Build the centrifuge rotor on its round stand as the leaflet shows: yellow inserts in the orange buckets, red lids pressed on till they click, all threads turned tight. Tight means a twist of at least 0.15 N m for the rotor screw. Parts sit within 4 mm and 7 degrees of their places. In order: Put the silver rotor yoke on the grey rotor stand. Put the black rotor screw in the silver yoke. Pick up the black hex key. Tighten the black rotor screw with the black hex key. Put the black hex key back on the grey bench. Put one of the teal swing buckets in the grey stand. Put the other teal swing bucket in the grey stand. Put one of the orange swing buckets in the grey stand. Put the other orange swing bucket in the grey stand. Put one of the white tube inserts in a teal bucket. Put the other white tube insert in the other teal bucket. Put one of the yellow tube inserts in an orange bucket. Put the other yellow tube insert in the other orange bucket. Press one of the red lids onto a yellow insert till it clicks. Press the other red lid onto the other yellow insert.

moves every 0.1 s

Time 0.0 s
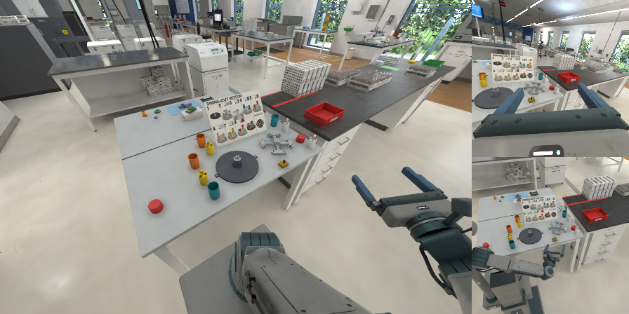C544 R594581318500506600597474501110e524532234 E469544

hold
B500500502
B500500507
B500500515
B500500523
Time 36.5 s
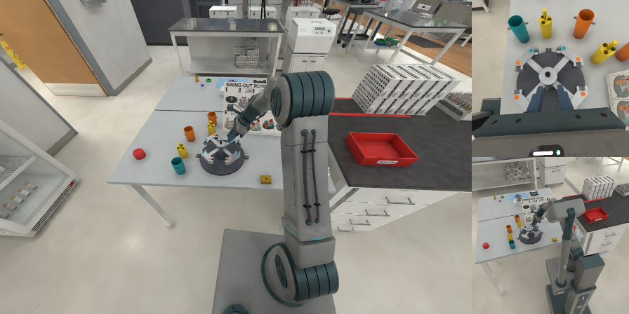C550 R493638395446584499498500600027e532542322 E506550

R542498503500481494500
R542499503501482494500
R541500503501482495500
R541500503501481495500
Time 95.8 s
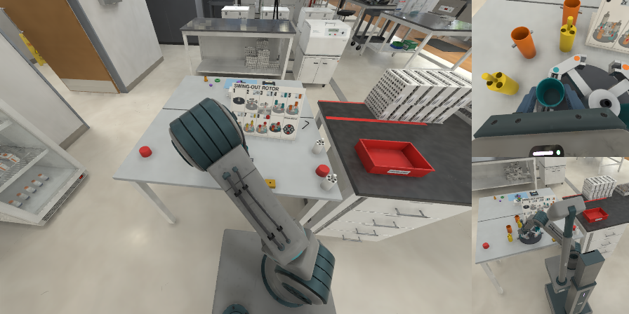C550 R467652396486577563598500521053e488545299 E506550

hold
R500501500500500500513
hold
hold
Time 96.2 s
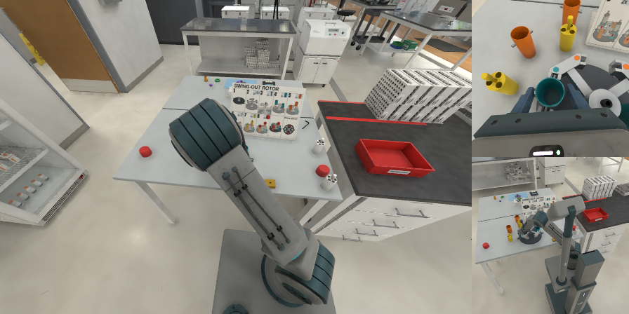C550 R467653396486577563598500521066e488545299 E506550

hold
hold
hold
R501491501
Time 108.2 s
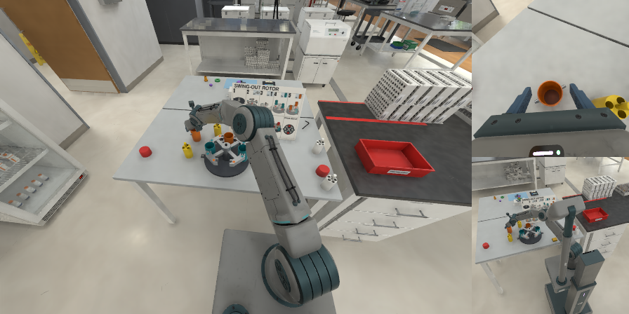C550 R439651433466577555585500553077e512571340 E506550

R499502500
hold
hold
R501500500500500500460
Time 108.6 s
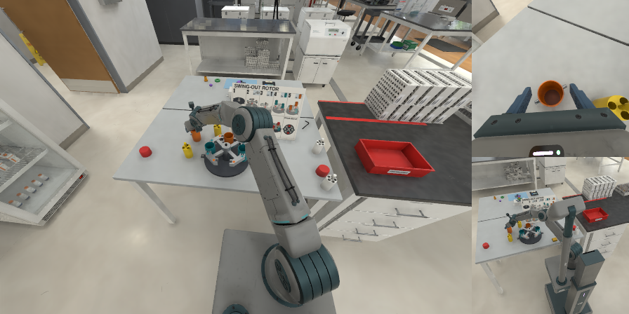C550 R439652433466576555585500553077e511571341 E506550

R501500500500500500460
R500500500500500500460
R500500500500500500490
R500498500500500500490
R500491500500501500490
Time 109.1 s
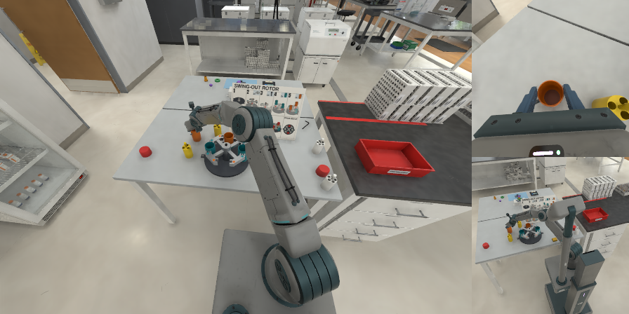C550 R439651433466577555585500553053e512571341 E506550

R501481499500502500500
R504468496500506500500
R508459492500511500500e492470477
R513457484500515500500
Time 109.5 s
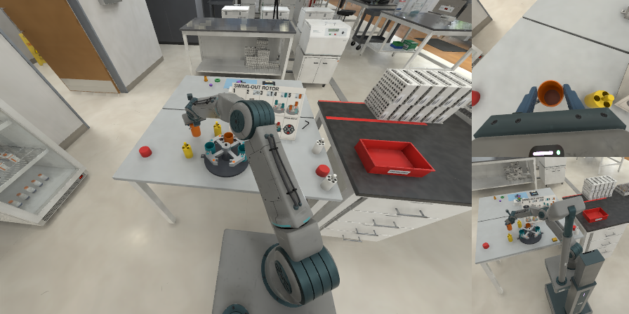C550 R441638431472577558590500543053e510563335 E506550

R517460476500517500500
R523468470500519500500
R526475466500519499500
R528482462500519499500
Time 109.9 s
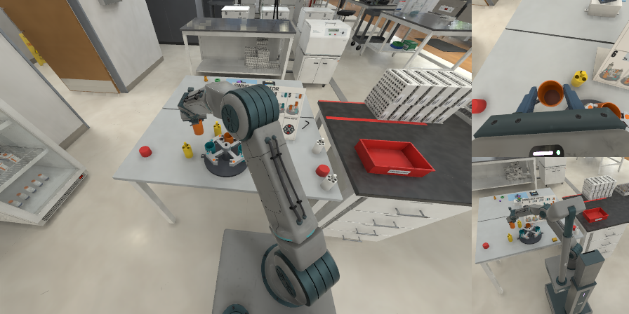C550 R451625418489576564598500518053e507547319 E506550

R530487460500519499500
R532491458500518500500
R532495456500518500500
R533497455500519499500
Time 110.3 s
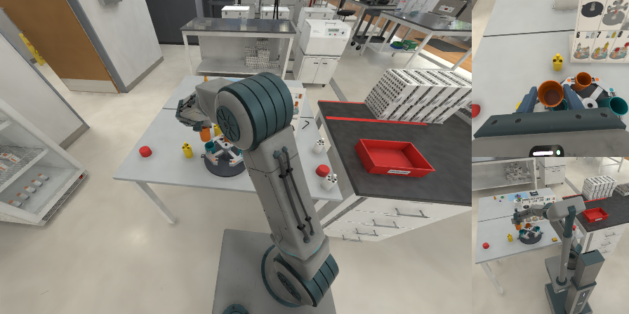C550 R464622400505576565600500491053e507536303 E506550

R532499455499519499500
R532500456499519499500
R531502458499519499500
R528505461500518499500
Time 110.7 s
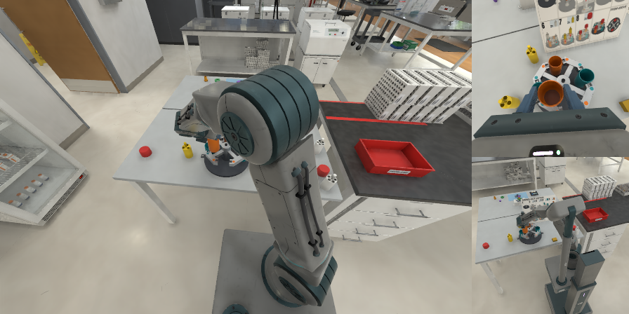C550 R477622382523576560594499465053e509529291 E506550

R524509467500516500500
R517511477500513500500
R510510487499509499500
R504507494499505499500
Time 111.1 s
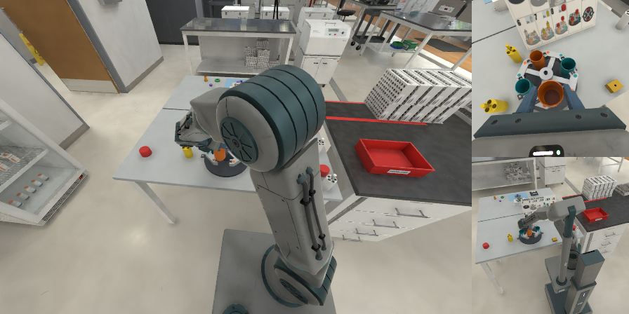C550 R483626374533576555587499450053e509528288 E506550

hold
hold
hold
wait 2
R507502496
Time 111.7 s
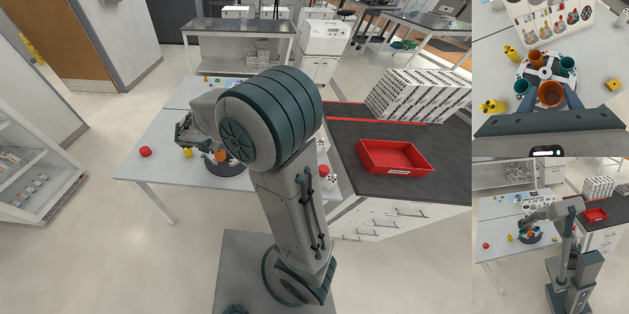C550 R483626373533576555586499449053e509529288 E506550

R514505493
R513509494500501500500
R507513497
R501520499
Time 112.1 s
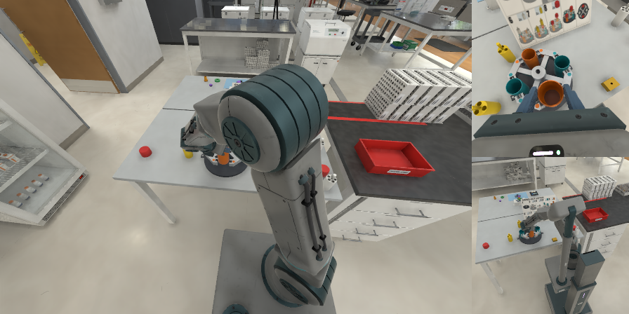C550 R488630371534576555586499449053e509528288 E506550

R500524500
R501528500
R500530500
R500525499
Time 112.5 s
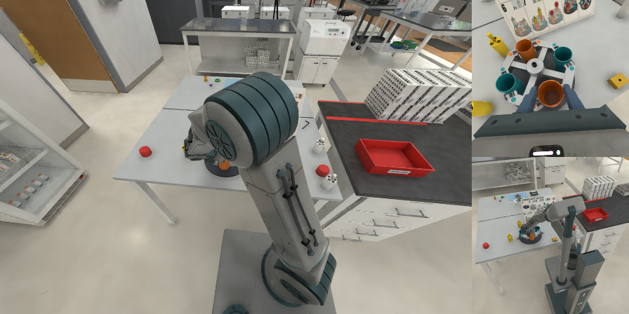C550 R488642371534576555586499449053e503532292 E506550

R500517499
R500513499
R500511500
R500507500
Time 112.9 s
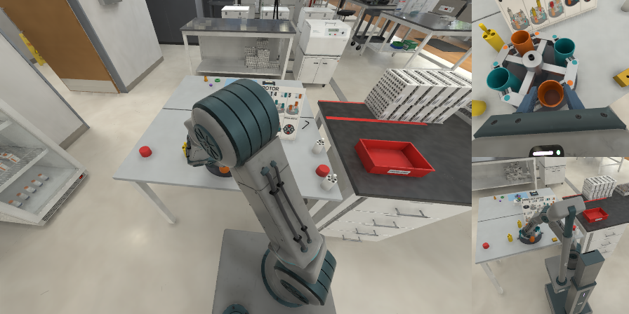C550 R488648371534576555586499449053e499535294 E506550

R501502500
hold
hold
R500502500500500500513
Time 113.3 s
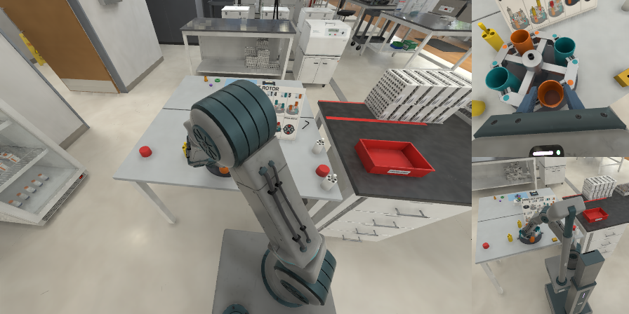C550 R488648371534576555586499449053e499535295 E506550

hold
hold
R501501500
hold
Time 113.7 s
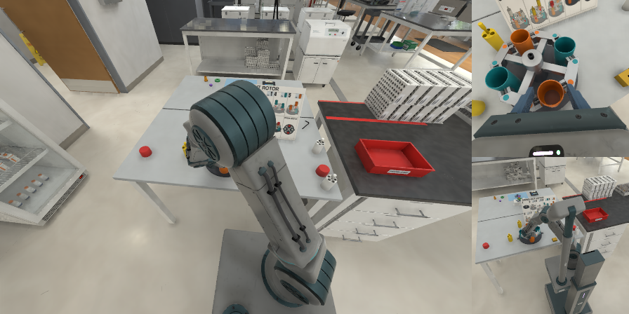C550 R487649371534576555586499449066e499535295 E506550

hold
hold
R506494501499501500500
R513488503499503500500
